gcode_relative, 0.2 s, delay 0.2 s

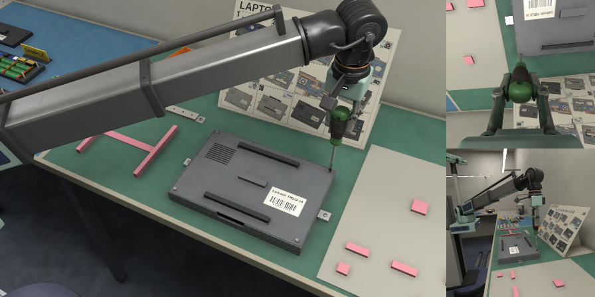R 592 -739 201, 0 0 -100, 7 100 0, 31. Base. Camera -59 -847 820, 58 35 -74, 46 -88 -6

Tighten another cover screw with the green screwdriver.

G91 G1 X0.4 Y0.6 Z-0.1 A0.0 B0.0 C-25.6 S21.6
